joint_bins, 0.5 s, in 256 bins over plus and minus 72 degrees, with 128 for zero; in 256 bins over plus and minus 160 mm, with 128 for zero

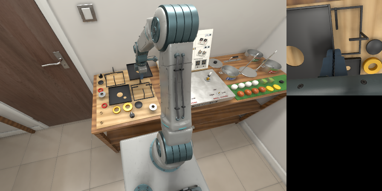R joints 4 28 7 106 -5 46 95, 550 11 158, 1 0 -100, -100 0 -1, 2. Torso joints 546. Base. Head -14 54. Camera -6 133 728, 57 -14 -81, -24 -97 0

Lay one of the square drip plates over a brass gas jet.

149 109 128 147 131 128 105 1 128 128 128 128 128 128
